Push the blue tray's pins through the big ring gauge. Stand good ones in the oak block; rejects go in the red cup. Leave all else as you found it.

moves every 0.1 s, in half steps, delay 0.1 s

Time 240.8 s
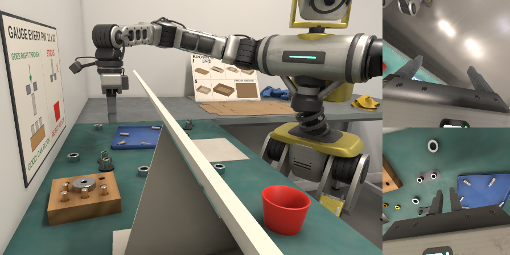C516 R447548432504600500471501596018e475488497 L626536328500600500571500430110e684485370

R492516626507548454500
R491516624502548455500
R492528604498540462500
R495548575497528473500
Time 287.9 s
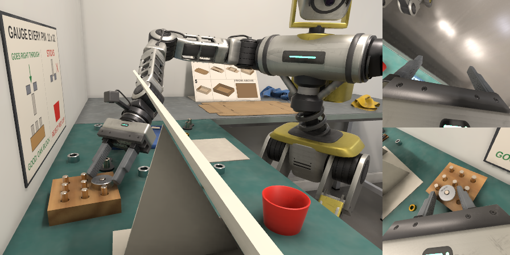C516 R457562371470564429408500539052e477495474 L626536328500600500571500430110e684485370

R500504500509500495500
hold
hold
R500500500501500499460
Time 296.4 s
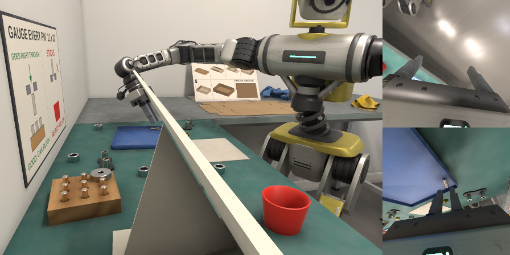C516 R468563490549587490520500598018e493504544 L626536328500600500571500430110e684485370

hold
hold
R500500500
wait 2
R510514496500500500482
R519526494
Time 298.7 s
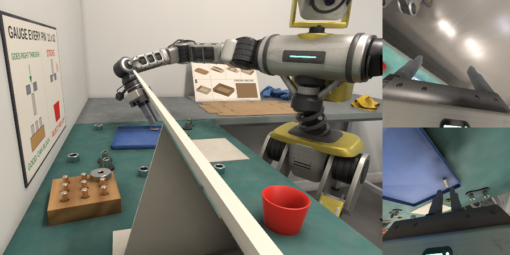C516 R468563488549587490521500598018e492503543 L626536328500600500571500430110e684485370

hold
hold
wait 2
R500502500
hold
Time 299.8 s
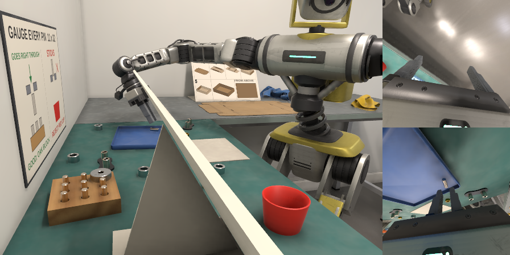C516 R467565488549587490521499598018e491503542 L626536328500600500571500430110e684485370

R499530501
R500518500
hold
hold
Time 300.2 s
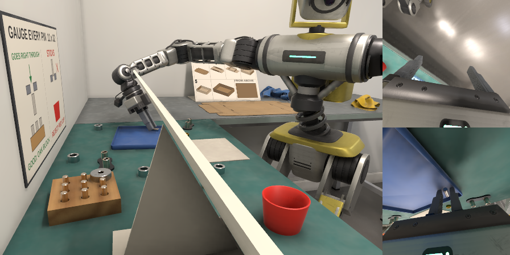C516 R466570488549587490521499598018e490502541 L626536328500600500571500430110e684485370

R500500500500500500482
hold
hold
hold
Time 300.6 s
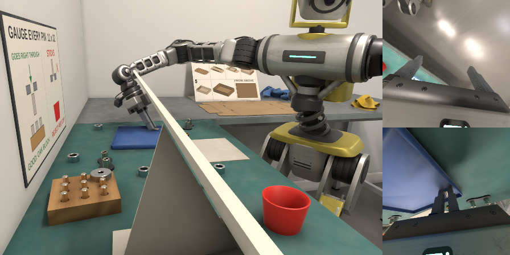C516 R466570488549586490521499598010e490502541 L626536328500600500571500430110e684485370

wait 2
R499488499500496503500
R499472499501494507500
R499446496502488514500
R499424490503482521500
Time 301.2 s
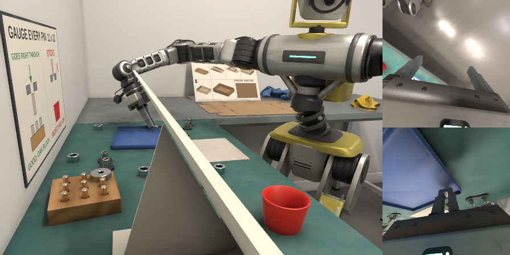C516 R466564488545589493516500599010e492503542 L626536328500600500571500430110e684485370

R496412463503472530500
R492416434502466536500
R488440403501464540500
R485468382496464541500
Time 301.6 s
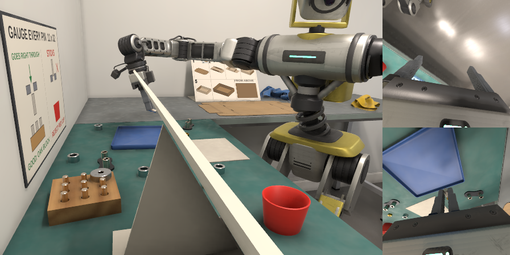C516 R465549478524597501496500600010e490500540 L626536328500600500571500430110e684485370

R484484372492466539500e456454418
R483488370489466539500
R484490369488464540500
R486492368484462542500
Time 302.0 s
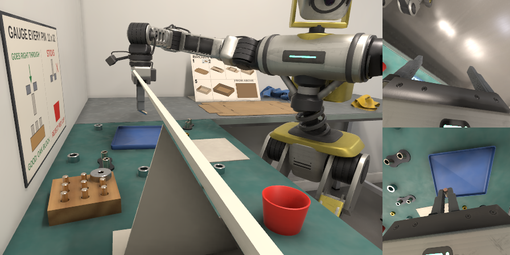C516 R461544447491600498467499594010e479489519 L626536328500600500571500430110e684485370

R486494368478460541500
R486496370475458541500e488484436
R485498373472456541500
R485498373467456541500
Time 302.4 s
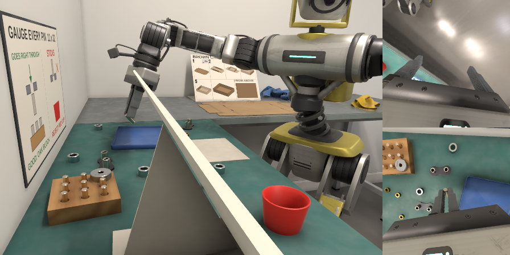C516 R458543419465590475440500580010e476486504 L626536328500600500571500430110e684485370

R485502376463454539500
R487504378460454536500
R485506379456454532500e493534471
R483512386455454527500
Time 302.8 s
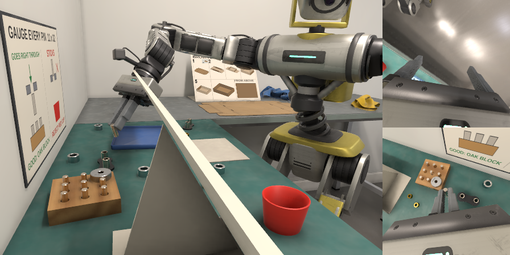C516 R456543395458571443419500559010e475490498 L626536328500600500571500430110e684485370

R487536417465466521500
R491558454478480512500
R494556481488490505500
R494542497
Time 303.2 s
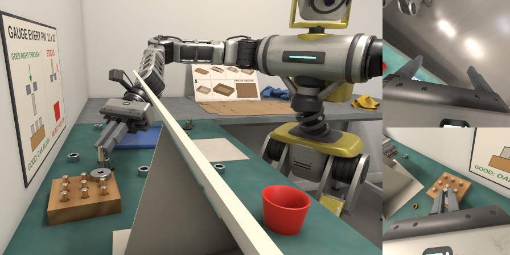C516 R454553379466551421408500539010e474504492 L626536328500600500571500430110e684485370

R497522503
hold
hold
hold
hold
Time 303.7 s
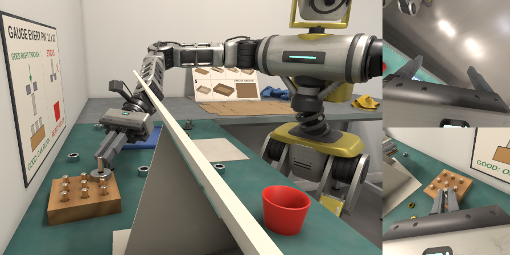C516 R454555379466550421408500539010e474506492 L626536328500600500571500430110e684485370

R499500501
hold
R499500501
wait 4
R501502499
R500506497
R500510497
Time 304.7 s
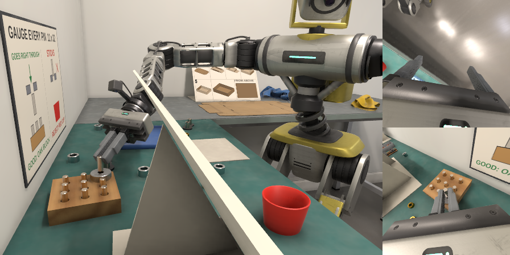C516 R454556379466550421408500539010e474506492 L626536328500600500571500430110e684485370

R501510499
R501510501
R500514500
R501514499
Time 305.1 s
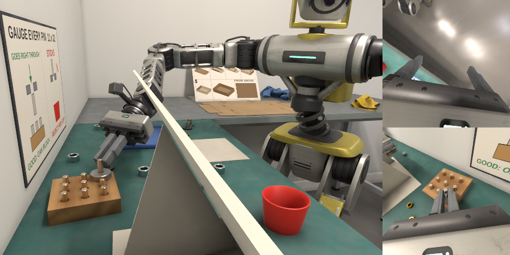C516 R454557379466550421408500540010e474507492 L626536329500600500571500430110e684485370

R501508499
hold
hold
hold
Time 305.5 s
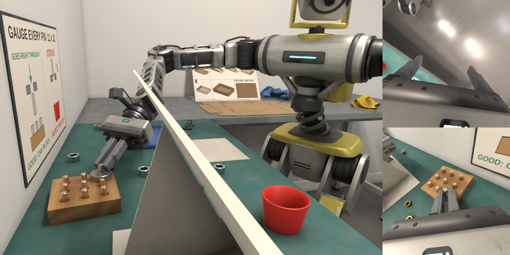C516 R454560379466550421408500540010e474509491 L626536328500600500571500430110e684485370

hold
hold
R501498499
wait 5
R500500500500500500540
R499500501500500500540
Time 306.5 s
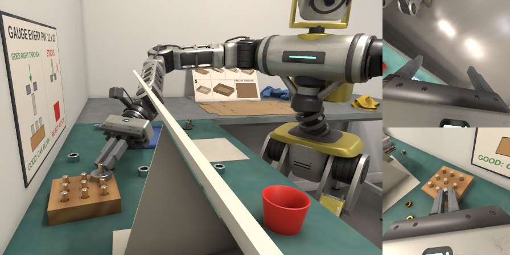C516 R454559379466550421408500540018e474509491 L626536328500600500571500430110e684485370

R499500501500500500534
hold
hold
R501504499506500497500e499480490
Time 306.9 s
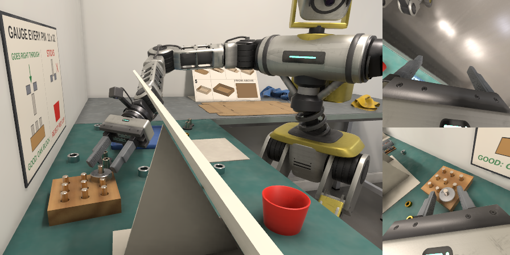C516 R454559379466550421408500539052e474509491 L626536328500600500571500430110e684485370

R500508497513500494500
R499514496523500490500
R497518497532500487500
R497514497527500489500
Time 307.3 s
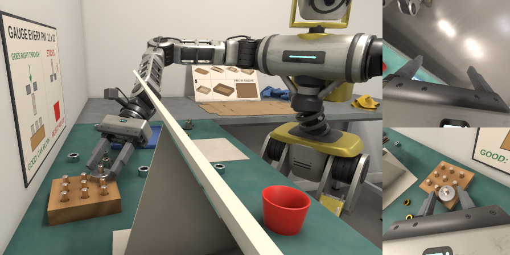C516 R454562379469562428408500539052e474502487 L626536328500600500571500430110e684485370

R499508499517500492500
R500506500509500495500
Re503488492
R500500500
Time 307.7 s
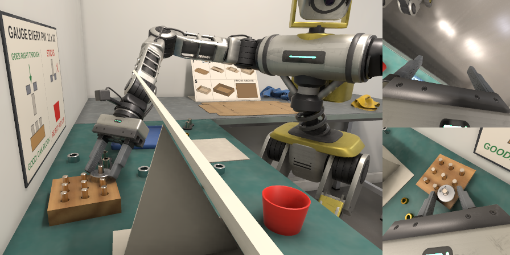C516 R454563378473571435408500539052e475494479 L626536328500600500571500430110e684485370

R500500500500500500460
R500500500500500500460
R500500500500500500460
R500500500500500500490
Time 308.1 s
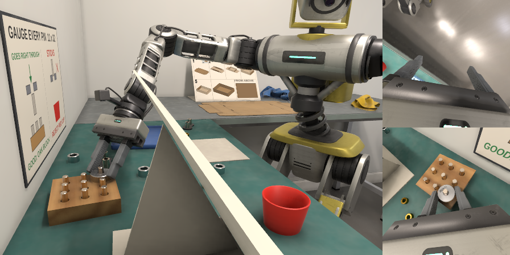C516 R454563378473571435408500539042e476493479 L626536328500600500571500430110e684485370

R500500500500500500490
R500500500500500500490
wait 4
R500486500
R500472500
R500464500
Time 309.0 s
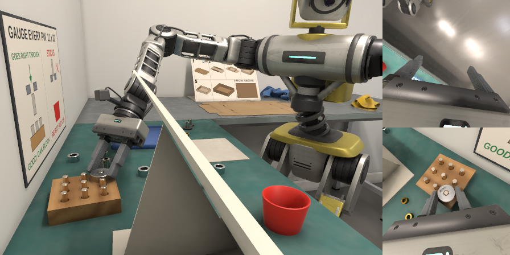C516 R454563378473571435408500539042e476493479 L626536328500600500571500430110e684485370

R500466500
R500466500
R506466503500498500500
R522466521500484500500
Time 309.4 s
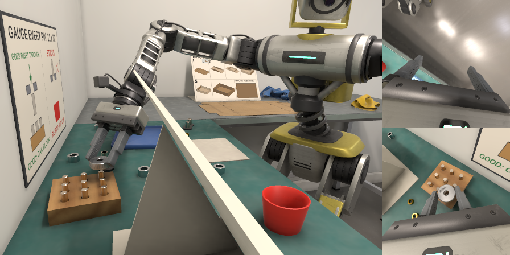C516 R454555378473571435408500539042e476489481 L626536328500600500571500430110e684485370

R543466542500468500500e497480559
R565476563500452500500e495496588
R582488577500440500500e495534605
R592494587499432499500e499560606
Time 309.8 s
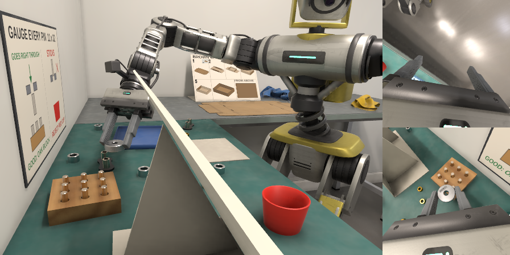C516 R462549386487571431402500519042e475487493 L626536328500600500571500430110e684485370

R597498593499428499500e508556598
R598502594500426500500
R598508594500426500500
R598514594500426500500
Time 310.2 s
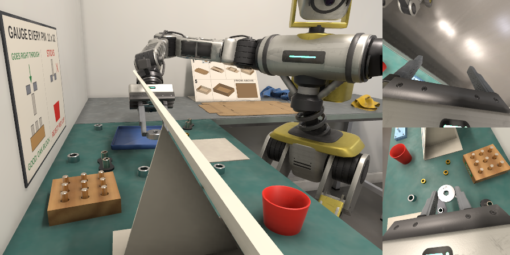C516 R485548408526571435407500462042e477499516 L626536328500600500571500430110e684485370

R600522596500426497500
R598528594500428497500
R596534594501428499500e505510517
R593536594500428500500e504508507
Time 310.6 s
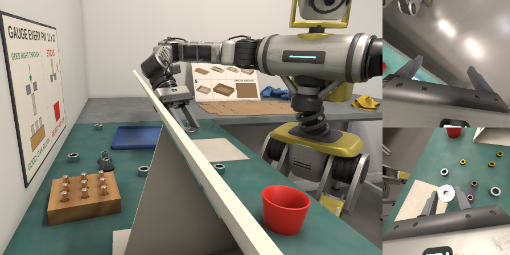C516 R503552426553571453434500425042e479502522 L626536328500600500571500430110e684485370

R591538593500430500500e500508500
R574548576501444499500e497510494
R551558551501462499500
R527554527501480499500
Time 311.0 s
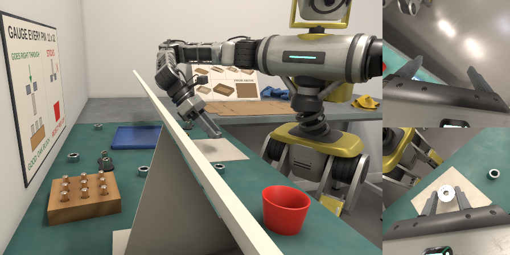C516 R522562445569571485479500402042e479505522 L626536328500600500571500430110e684485370

R509540510
R500520503
hold
hold
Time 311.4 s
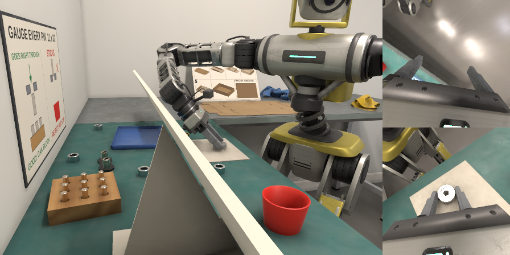C516 R525570448570571489485500401042e479506521 L626536328500600500571500430110e684485370

R500500500500500500520
hold
hold
hold
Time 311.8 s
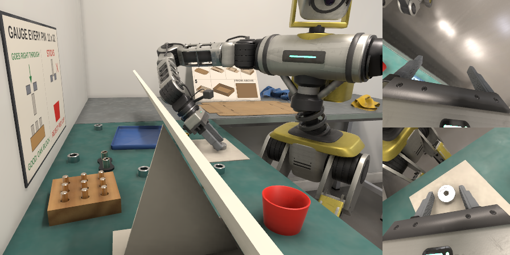C516 R525570448570571489485500401062e479506521 L626536328500600500571500430110e684485370

hold
R500492500
R500482500
R501462501
R504442502
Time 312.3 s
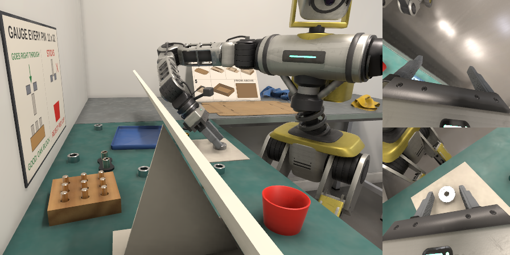C516 R525567448570571489485500401062e479506521 L626536328500600500571500430110e684485370

R512422508
R525410515
R529414520
R526428517
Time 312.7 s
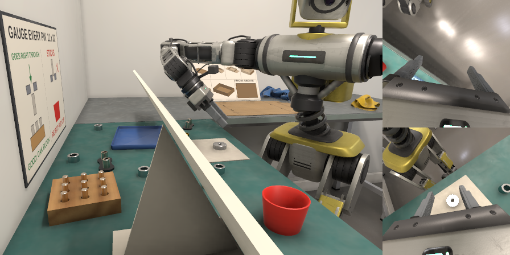C516 R529548450570571489485500401062e482501528 L626536328500600500571500430110e684485370

R519448512
R512468508
R506484503
hold
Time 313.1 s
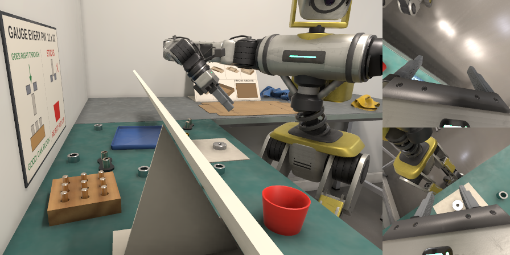C516 R532540452570571489485500401062e483500530 L626536328500600500571500430110e684485370

R500500500
hold
hold
hold
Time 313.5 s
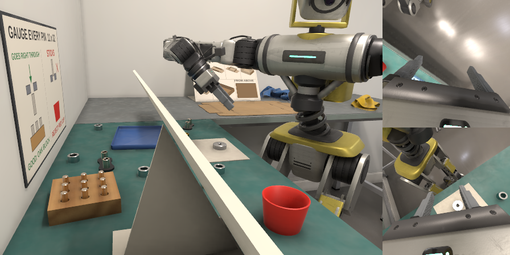C516 R532540452570571489485500401062e483500530 L626536328500600500571500430110e684485370

hold
hold
hold
hold
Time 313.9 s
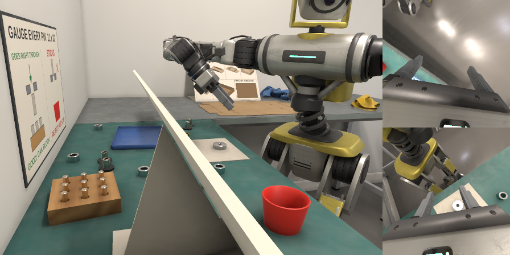C516 R532540452570571489485500401062e483500530 L626536328500600500571500430110e684485370

done
